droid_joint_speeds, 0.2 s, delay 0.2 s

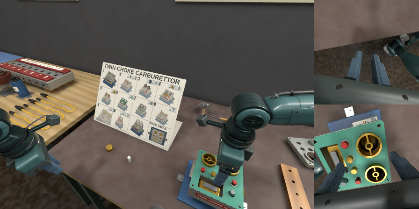R joints 108 53 -114 130 92 -75 11, 340 -186 121, 0 1 -100, 90 -43 0, 91. L joints 86 85 -94 131 85 -72 -3, 346 304 108, 13 -16 -98, -75 -66 1, 20. Torso joints 373. Base. Head 0 37. Camera 116 0 516, 80 0 -60, 0 -100 0

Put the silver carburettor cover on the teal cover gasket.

[0.19, 0.61, 0.05, -0.10, 0.14, -0.32, -0.23, 0.54, 0.00, 0.00, 0.00, 0.00, 0.00, 0.00, 0.00, 0.81, 0.000, 0.000, 0.000, 0.00, 0.00, 0.00]
